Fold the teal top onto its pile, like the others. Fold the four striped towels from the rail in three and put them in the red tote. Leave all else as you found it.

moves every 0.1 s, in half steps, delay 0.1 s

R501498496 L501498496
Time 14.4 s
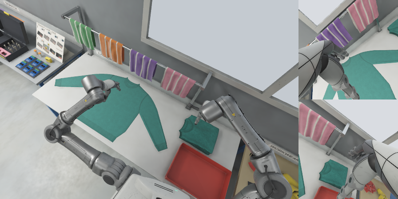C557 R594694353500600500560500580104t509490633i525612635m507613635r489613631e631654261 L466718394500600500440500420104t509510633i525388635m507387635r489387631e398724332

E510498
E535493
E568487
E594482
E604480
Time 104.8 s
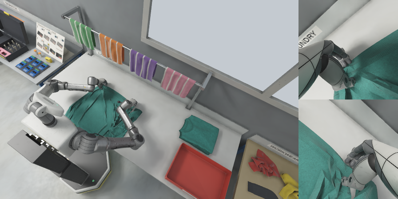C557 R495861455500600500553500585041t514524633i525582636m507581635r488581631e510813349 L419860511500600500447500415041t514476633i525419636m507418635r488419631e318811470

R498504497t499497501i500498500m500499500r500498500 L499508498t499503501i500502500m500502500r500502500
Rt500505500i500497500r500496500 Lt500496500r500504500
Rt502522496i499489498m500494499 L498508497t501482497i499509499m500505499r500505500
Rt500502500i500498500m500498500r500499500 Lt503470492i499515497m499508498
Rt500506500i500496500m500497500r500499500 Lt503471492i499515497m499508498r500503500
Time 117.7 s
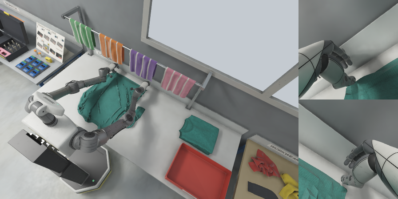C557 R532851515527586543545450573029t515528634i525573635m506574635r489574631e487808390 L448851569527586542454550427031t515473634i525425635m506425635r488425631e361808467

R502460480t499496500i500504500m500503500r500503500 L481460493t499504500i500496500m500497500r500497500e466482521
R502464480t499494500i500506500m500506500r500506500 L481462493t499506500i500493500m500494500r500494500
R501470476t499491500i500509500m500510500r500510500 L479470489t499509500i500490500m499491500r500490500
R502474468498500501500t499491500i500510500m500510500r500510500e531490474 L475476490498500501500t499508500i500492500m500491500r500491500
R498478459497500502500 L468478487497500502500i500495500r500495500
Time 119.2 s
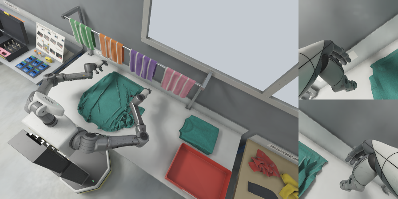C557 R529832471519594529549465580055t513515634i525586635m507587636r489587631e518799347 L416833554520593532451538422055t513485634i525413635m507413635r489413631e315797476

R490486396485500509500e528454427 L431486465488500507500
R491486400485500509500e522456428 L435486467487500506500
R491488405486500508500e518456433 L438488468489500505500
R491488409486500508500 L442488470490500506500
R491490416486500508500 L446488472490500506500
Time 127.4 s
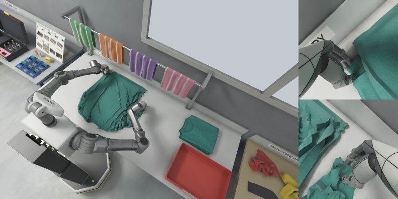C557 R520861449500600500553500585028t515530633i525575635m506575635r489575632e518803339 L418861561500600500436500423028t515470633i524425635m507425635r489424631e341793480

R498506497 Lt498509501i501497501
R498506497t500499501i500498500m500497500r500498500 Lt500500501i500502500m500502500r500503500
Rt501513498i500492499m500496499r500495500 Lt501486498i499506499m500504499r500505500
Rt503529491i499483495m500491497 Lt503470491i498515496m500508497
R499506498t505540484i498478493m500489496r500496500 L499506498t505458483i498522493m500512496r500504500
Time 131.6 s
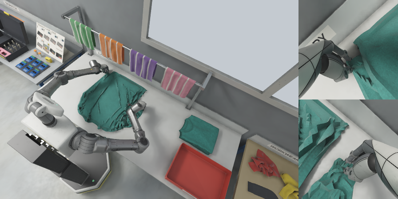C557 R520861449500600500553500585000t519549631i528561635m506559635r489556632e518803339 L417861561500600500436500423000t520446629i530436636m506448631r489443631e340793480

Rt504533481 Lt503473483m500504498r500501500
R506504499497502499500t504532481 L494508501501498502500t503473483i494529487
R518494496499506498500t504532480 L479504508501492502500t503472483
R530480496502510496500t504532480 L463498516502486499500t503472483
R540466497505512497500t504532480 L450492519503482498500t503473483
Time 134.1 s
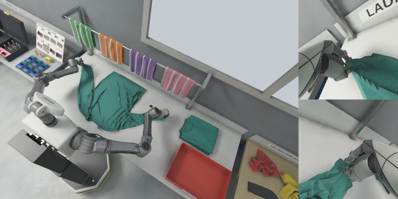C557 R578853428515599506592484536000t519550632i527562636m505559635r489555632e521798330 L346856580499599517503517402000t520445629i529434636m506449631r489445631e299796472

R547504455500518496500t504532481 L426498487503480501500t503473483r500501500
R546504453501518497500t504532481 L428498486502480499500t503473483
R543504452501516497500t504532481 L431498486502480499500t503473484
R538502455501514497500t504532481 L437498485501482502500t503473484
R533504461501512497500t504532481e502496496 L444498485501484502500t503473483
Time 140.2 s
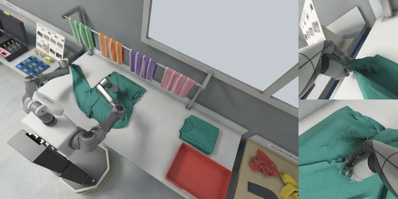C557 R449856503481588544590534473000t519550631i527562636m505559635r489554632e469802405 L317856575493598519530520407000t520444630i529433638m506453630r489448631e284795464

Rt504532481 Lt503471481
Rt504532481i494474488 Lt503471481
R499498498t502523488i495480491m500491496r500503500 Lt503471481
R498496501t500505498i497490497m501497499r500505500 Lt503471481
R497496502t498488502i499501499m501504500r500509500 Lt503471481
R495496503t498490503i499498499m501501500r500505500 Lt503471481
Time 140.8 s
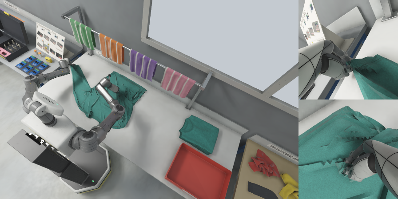C557 R449856503481588544590534473000t519550632i526563636m506560635r489556632e469802406 L317856575493598519530520407000t520444630i529433638m506453630r489448631e284795464

R493496504t498486503i499502499m501505500r500506500 Lt503471481
R493496504t499494501i500501500m500503500r500503500 Lt503471481
R493496504t499495500i500505500m500505500r500506500 Lt503471481
R494494506t500500499i500501500m500501500r500501500 Lt503471481
R492492510t500498500i500504500m500503500r500504500 Lt503471481
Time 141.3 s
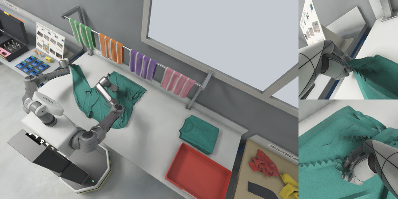C557 R447856505481588544590534473013t516535635i525564635m507565635r489565632e466801407 L317856575493598519530520407000t520444630i529433638m506453630r489448631e284795464

R488490515t500499500i500502500m500501500r500501500 Lt503471481
R484486517t499496500i500505500m500505500r500505500 Lt503471481
R486482516t500498500i500501500m500501500r500501500 Lt503471481
R487478513t499496500i500504500m500504500r500504500 Lt503471481
R494476509t499494500i500506500m500506500r500506500 Lt503471481
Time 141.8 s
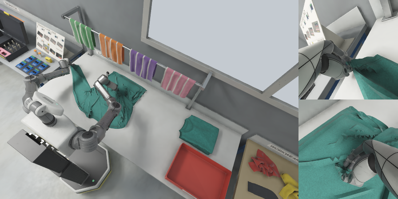C557 R444853509481588544590534473021t516532634i525569635m507569635r489570632e461798411 L317856575493598519530520407000t520444630i529433638m506453630r489448631e284795464

R499468498499498498500t498491500i500510500m500510500r500510500 Lt503471481
R505456490498494497500t498489500i500511500m500511500r500511500e516478507 Lt503471481
R514444480495490496500e530474503 Lt503471481
R518438472492488495500e536474497 Lt503471481
R522442468491486494500e537474496 Lt503471481
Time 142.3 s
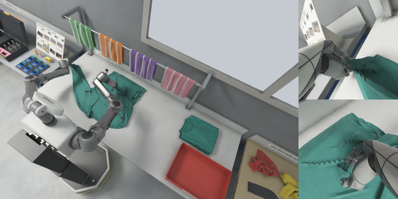C557 R444844509481589542592531476045t514521634i525581635m507581635r489582632e464794412 L317856575493598519530520407000t520444630i529433638m506453630r489448631e284795464

R524452467492484491500 Lt503471481
R529464466493482493500 Lt503471481
R534474463493482493500 Lt503471481
R541478456493480493500 Lt503471481
R546480453495478491500 Lt503471481
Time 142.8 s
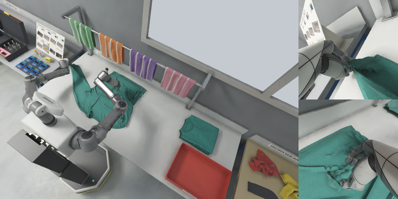C557 R451833500482592533596523488047t513519634i525582635m507582635r489583632e477789408 L317856575493598519530520407000t520444630i529433638m506453630r489448631e284795464

R555480448494478490500e564488463 Lt503471481
R559482443494476490500e569486455 Lt503471481
R566482439494474490500e572484449 Lt503471481
R569484437494472490500e574482441 Lt503471481
R572484435495470489500e575480431 Lt503471481
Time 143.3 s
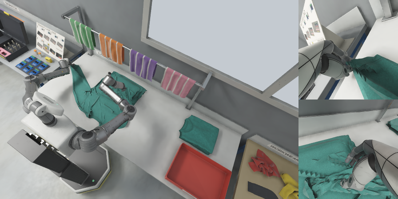C557 R466828486484596525599514508047t513519634i525582635m507582635r489583632e495787396 L317856575493598519530520407000t520444630i529433638m506453630r489448631e284795464

R576484432495470489500e573478425 Lt503471481
R578486429495470489500e571476417 Lt503471481
R580486428495468489500e567474410 Lt503471481
R581488429495468489500e562468406 Lt503471481
R581488429495468489500e554472401 Lt503471481
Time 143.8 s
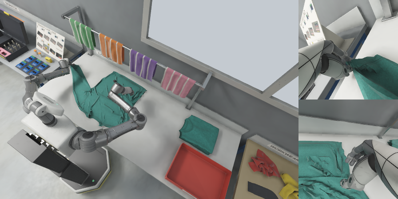C557 R486824468489598518594504535047t513519634i525582635m507582635r489583632e515781374 L317856575493598519530520407000t520444630i529433638m506453630r489448631e284795464

R579488430495468489500e548470398 Lt503471481
R579490430496470490500e539468399 Lt503471481
R578490431496470490500e532466399 Lt503471481
R574490433496470490500e526460400 Lt503471481
R569492437498472492500 Lt503471481
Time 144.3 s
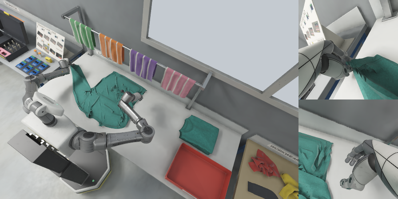C557 R507822450495599511579497561047t513519634i525582635m507582635r489583632e527772346 L317856575493598519530520407000t520444630i529433638m506453630r489448631e284795464

R567492440498474492500 Lt503471481
R563492445498478492500 Lt503471481
R558492448499480494500 Lt503471481
R552492454499480494500 Lt503471481
R546494460499482494500 Lt503471481
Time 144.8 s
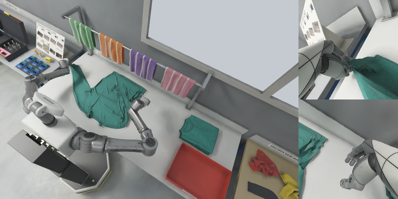C557 R524820435501600508563493578047t513519634i525582635m507582635r489583632e529762323 L317856575493598519530520407000t520444630i529433638m506453630r489448631e284795465

R537496465500488496500 Lt503471481
R528496473500490496500 Lt503471481
R516496483 Lt503471481
Lt503471481
Lt503471481
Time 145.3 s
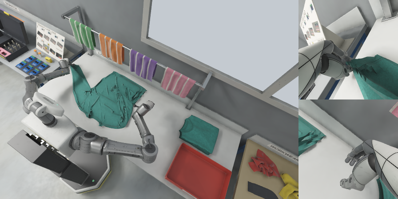C557 R533819427504600507553491585047t513519634i525582635m507582635r489583632e528757313 L317856575493598519530520407000t520444630i529433638m506453630r489448631e284795465

Lt503471481
R499498498 L502494496499500498500t503471481
L513480487498498497500t503471481
L526462477496498493500t503471481
L536448471496498490500t503471481e488474503
L541442468496498490500t503471481e489470505
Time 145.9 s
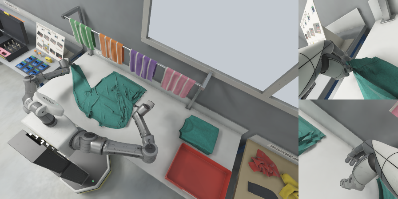C557 R533819427504600507553492584047t513519634i525582635m507582635r489583632e528757313 L320852573495598518531518407000t520444630i529433638m506453630r489448631e283793464

L546438465494498490500t503471481
L550436463491498489500t503471481
L551434461493496488500t503471481
L555436459493496488500t503471481
L555442459492496486500t503471481
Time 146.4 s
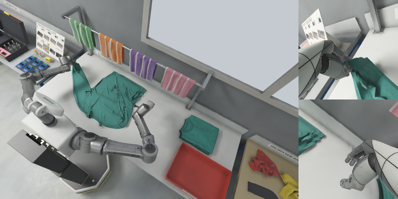C557 R533819427504600507553492584047t513519634i525582635m507582635r489583632e528757313 L332836563504599513535511407000t520444630i529433638m506453630r489448631e279786465

L557448458492496486500t503471481
L559454459492496486500t503471481e517490516
L561458458492496486500t503471481e519492516
L564458456492494486500t503471481e525498518
L568460454491492485500t503471481e530502519
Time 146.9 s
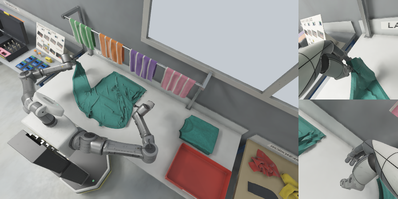C557 R533819427504600507553492584047t513519634i525582635m507582635r489583632e528757313 L348824553516598507540501408000t520444630i529433638m506453630r489448631e281783467

L571460452491490485500t503471481
L571462452491490485500t503471481
L575466450492490484500t503471481
L575470450492488484500t503471481
L575474450491488485500t503471481
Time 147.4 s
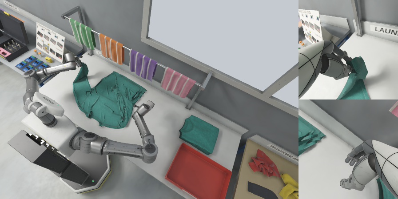C557 R533819427504600507553492584047t513519634i525582635m507582635r489583632e528757313 L367814540529596503547489412000t520444630i529433638m506453630r489448631e289785471

L575478450492488486500t503471481e555514520
L576484449493488485500t503471481e555508520
L576490451494488487500t503471481e548496520
L574498452494488490500t503471481e544484522
L572504453494488490500t503471481e544478522
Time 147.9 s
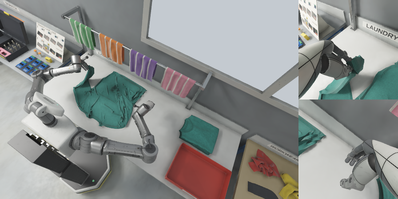C557 R533819427504600507553492584047t513519634i525582635m507582635r489583632e528757313 L387810527541591501554477419000t520444630i529433638m506453630r489448631e301788476

L571512452495488489500t503471481e545482519
L573518451495488489500t503471481e553502514
L574524452495486489500t503471481e564526508
L572528453495486489500t503471481e569538502
L574532452494486490500t503471481e573542497
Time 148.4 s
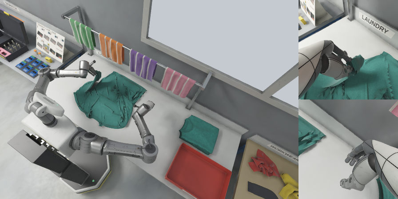C557 R533819427504600507553492584047t513519634i525582635m507582635r489583632e528757313 L407813515549587503561468427000t520444630i529433638m506453630r489448631e314787480

L573534455495488491500t503471481e574540495
L572538456498488492500t503471481e572538491
L569538455498488492500t503471481e570536488
L567538457497492495500t503471481
L565538460498494497500t503471481
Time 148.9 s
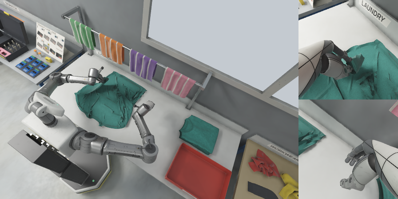C557 R534819427504600507553492584047t513519634i525582635m507582635r489583632e528757313 L427823503555583506567461437000t520444630i529433638m506453630r489448631e333797478

L563540461499494498500t503471481
L564542463500494500500t503471481
L566548462499494503500t503471481
L566552462500496504500t503471481
L564554463500496504500t503471481
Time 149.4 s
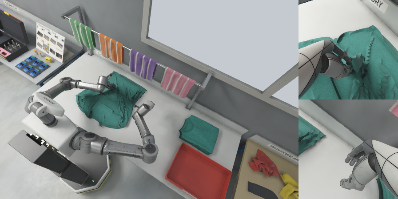C557 R534819427504600507553492584047t513519634i525582635m507582635r489583632e528757313 L445835493554584508570460441000t520444630i529433638m506453630r489448631e352804472

L561554465502496503500t503471481
L556552468502496503500t503471481
L549546472501496506500t503471481
L539536479t503471481
L530528484501498502500t503471481
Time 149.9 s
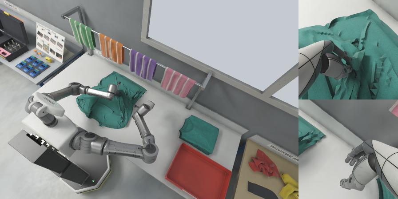C557 R534819427504600507553492584047t513519634i525582635m507582635r489583632e528757313 L462850484549586510574464443000t520444630i529433638m506453630r489448631e369809463

L515514491t503471481
Lt503471481
Lt503471481
Lt503471481
Lt503471481
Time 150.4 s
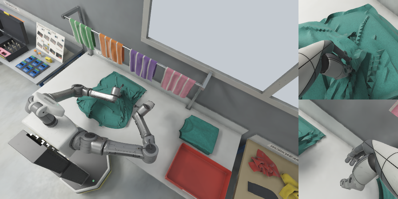C557 R533819427504600507553492584047t513519634i525582635m507582635r489583632e528757313 L466853482548587511575465444000t520444630i529433638m506453630r489448631e374810460

Lt503471481
Lt503472482
L499498498t501482489i492526489m500497501r500497500
L502498499t499499499i494517495m501493504r500496500
L503498498t497515504i496506498m501487505r500491500
L505498497i497509497m501490504r500495500
L507498496t497517504i497505497m500489503r500494500
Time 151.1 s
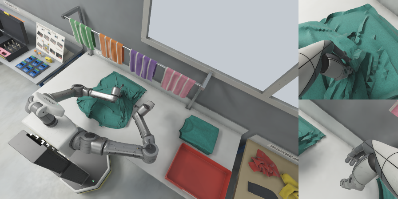C557 R534819427504600507553492584047t513519634i525582635m507582635r489583632e528757313 L467853482548587511575465444000t519448631i527434638m506448632r489443631e375810460

L507496496t498511502i498505498m500496501r500499500
L507496496t499508500i499498499m500495500r500496500e514488501
L508496498t500500499i500498501m500499500r500498500
L512494497500500500500t500501499i501493501m500495500r500495500
L516492495t500499500i501496501m500498500r500497500
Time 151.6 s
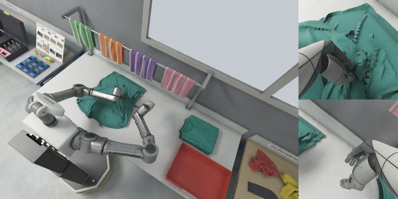C557 R534819427504600507553492584047t513519634i525582635m507582635r489583632e528757313 L469853481548587511575465444011t516465634i524439635m506437635r489437631e377808460

L520488495t499504500i500494500m500495500r500495500
L523484495t500501500i500498500m500498500r500498500
L518480496t499504500i500495500m500495500r500496500
L511476495t499506500i500493500m500493500r500494500
L500466500501504502500t498509500i500490500m500491500r500490500
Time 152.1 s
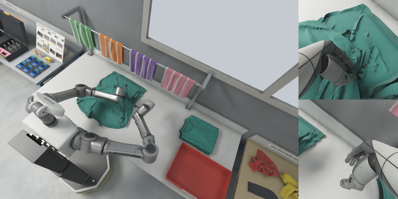C557 R534819427504600507553492584047t513519634i525582635m507582635r489583632e528757313 L475850480548587511575466444018t516467634i525432635m506432635r489431631e383805458

L488454503500510504500t498511500i500489500m500490500r500489500
L478442506501514509500t499509500i500491500m500491500r500491500
L470438509500518512500e488462531
L467442511501522513500
L462450511501524513500
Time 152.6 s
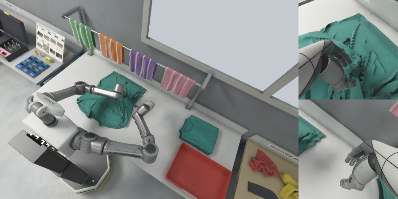C557 R534819427504600507553492584047t513519634i525582635m507582635r489583632e528757313 L472838481544590507571470437046t514480634i525418635m506418635r489418631e382799462

L459464513500522512500
L457474517502522511500
L450482519504524510500
L444482523506526510500e445482533
L437482527506526510500e438478536
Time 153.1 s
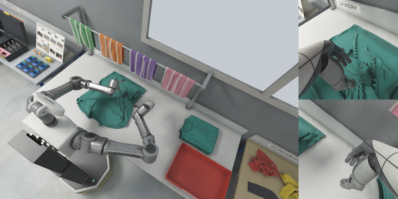C557 R534819427504600507553492584047t513519634i525582635m507582635r489583632e528757313 L461830485535594501559479422047t513481634i525417635m506417635r489417631e372794470

L433482529506528510500e431464540
L427486530506530510500e420452542
L424486533506530510500e414454536
L420486535505532509500e411466527
L417486537506534510500e402472520
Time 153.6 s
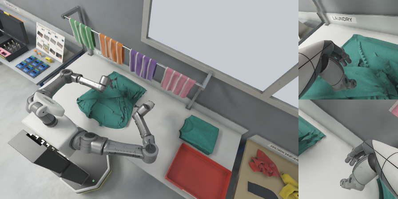C557 R534819427504600508553492584047t513519634i525582635m507582635r489583632e528757313 L443826493526596499537489408047t513481634i525417635m506417635r489417631e352785481

L415488538508534509500e401472514
L415488538508534509500e399470508
L414488539508534509500e398468502
L414490539508534509500e397480493
L415492538507534507500
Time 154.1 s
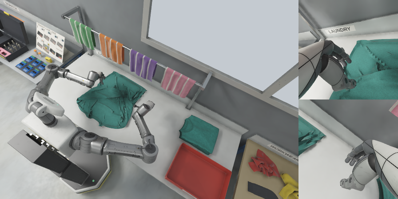C557 R534819427504600508553492584047t513519634i525582635m507582635r489583632e528757313 L421823503517598500507498400047t513481634i525417635m506417635r489417631e324777484

L415492538507534507500
L417490537507532507500
L420490535509530506500
L424492533508530505500
L428494532506528506500
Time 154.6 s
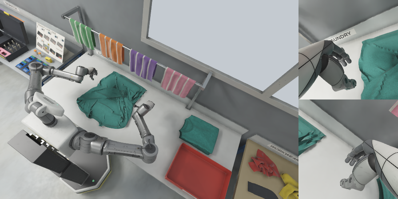C557 R533819427504600507553492584047t513519634i525582635m507582635r489583632e528757313 L399821514510599503476505403047t513481634i525417635m506417635r489417631e298769479

L434494531506524506500e441464473
L441494527506522506500e452464475
L446494523505520504500
L451494520504518502500
L460494515504514502500
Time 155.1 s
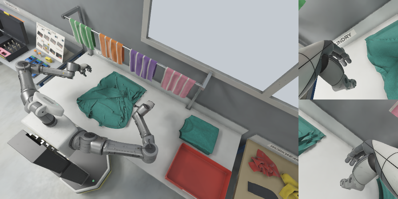C557 R533819427504600507553492584047t513519634i525582635m507582635r489583632e528757313 L383820522506600506454508411047t513481634i525417635m506417635r489417631e282760472

L469496510502510503500
L483498506501506502500
hold
L499498498
hold
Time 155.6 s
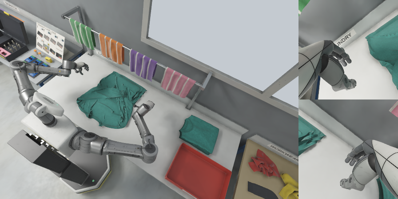C557 R533819427504600507553492584047t513519634i525582635m507582635r489583632e528757313 L376819525505600507447509416047t513481634i525417635m506417635r489417631e277756468

hold
R499508498e500506504 L499508498e505510504
R499524498e500524504 L499524498e504528502
R499540498e500542504 L499540498e504546502
R499546498e499550503 L499546498e504550502
R499542498e499548503 L499544498e504548502
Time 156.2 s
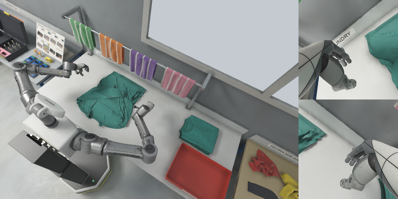C557 R533825427504600507553492584047t513519634i525582635m507582635r489583632e528761314 L376825525505600507447509416047t513481634i525417635m506417635r489417631e277761468

R499532498e502538503 L499532498e504538502
R499516498 L499514498
hold
hold
R499498498
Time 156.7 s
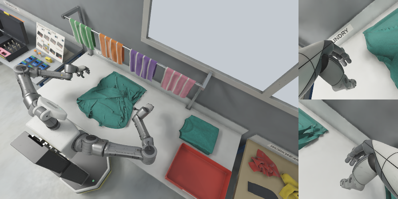C557 R533832427504600507553492584047t513519634i525582635m507582635r489583632e528768313 L376832525505600508447509416047t513481634i525417635m506417635r489417631e277768468

L499500498
Rt500501500i500499500m500499500r500499500 L501500497
R498500508500496500500 L514498484500506500500
R496500521501490497500 L530494468500514500500
R497502530500486496500i500499500 L541494456500518500500
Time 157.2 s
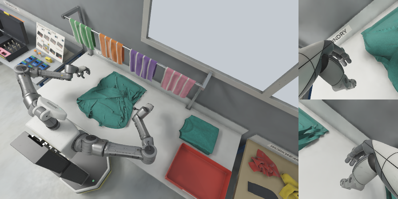C557 R533832428504600507551491585046t513520634i525582635m507582635r489582632e529769314 L378832523505600507444509417047t513481634i525417635m506417635r489417631e277769469

R496504535500486496500t500501500r500499500 L549494449500520500500
R495502538500484496500t500504499i500499500 L554492446500524500500
R495502541500482496500t500501500 L556490442498526501500
R496502543499482494500t500503500i500499500r500499500 L559492440498526501500
R495502545499482494500t500509499i500495500m500497500r500498500 L562492436498528501500
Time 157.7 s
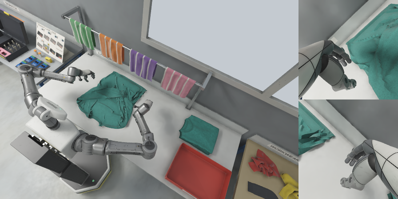C557 R533833439507600507538491592043t514522634i525581635m507582635r489581632e529772322 L392830509505600506429508430047t513481634i525417635m506417635r489417631e282771472

R493502546500482496500t500501500i500498500m500498500 L565492434498530501500e546506526
R494502548499480494500t500505499i500497500r500498500 L566492431500530500500i500501500m500501500e549502526
R494502548499480494500t499496500i500501500m500498500 L566490431500528500500e553508526
R494502548500480493500t500498500i500499500m500499500r500498500 L568490430497530499500
R494502548501480495500i500501500m500498500r500499500 L566490432497530499500
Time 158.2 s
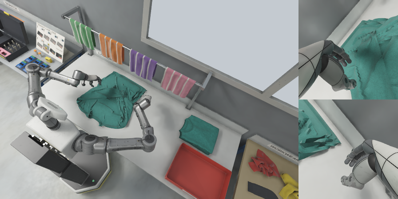C557 R532834452511599507520491598036t515526634i525578635m507579635r489579632e529774334 L410828492505600504413507452047t513481634i525418635m506418635r489417631e294773478

R494506548501480495500i500499500r500498500 L565494430498530501500
R494504548500482493500t500501500m499500500r500499500 L565494430500528500500
R494504544500482493500t501509498i500495499m500498499r500499500 L564494428500526500500t500499500r500501500
R493504542500482493500t500501500i500499500m500498500r500499500 L560494430498526501500e567504518
R495502541501482495500t500507499i500496499 L557496432498526501500e568500515
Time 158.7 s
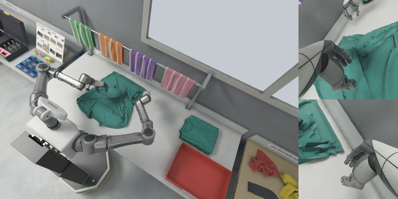C557 R531836465515598509502491600031t515529633i525575635m506577635r489577632e528775347 L427827473505600502403506476046t513481634i525418635m506418635r489417631e310776484

R495504541501482495500t499496502i500502501m500501501 L555498433500526500500e570506511
R493506539500482493500t499497501m500500501 L554500432500524500500e569506509
R493508539502482492500i500502501e486498546 L552502428500524500500e570506507
R493508539502480492500m500499500e484498547 L551504426498526501500e577508502
R495508541502480492500 L552504424498528501500e577508500
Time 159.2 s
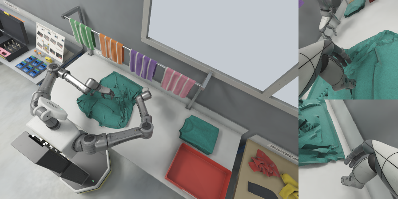C557 R530839476519597512484491598034t514526634i525576636m506576636r489576632e525775358 L442828455504600501400504499046t514480634i525418635m506418635r489418631e329777486

R493510539504480491500 L549508423499528503500
R493510539504480491500 L549510423501526502500
R494510536504480491500 L549512423501526502500
R494510536502480492500 L546514425500526500500
R493512535502482492500 L544514426500526500500
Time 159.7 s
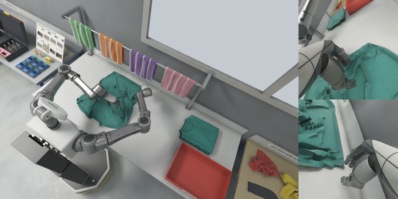C557 R530842487524595518465491593034t514526634i525576636m506576635r489576632e521776369 L456831435501600500403501524046t514480634i525418635m506418635r489418631e351778485

R492512533503486493500 L543514432500522500500
R494514529501488495500 L541516433498520501500
R494514525501492495500 L540518438500518500500
R493514523502494496500 L538520444500516500500
R495514519 L534528449500512500500e554514474
